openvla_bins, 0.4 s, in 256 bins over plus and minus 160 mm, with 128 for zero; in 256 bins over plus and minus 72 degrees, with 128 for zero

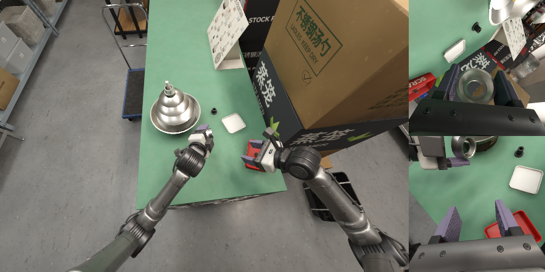R 169 58 569, -65 -11 75, 55 -75 37, 60. L 7 -8 633, 29 -54 79, -27 -84 -48, 58. Base. Camera 715, 0 -43 -90

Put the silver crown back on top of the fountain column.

128 128 127 128 129 128 162 128 128 128 128 128 128 131 128 128 128
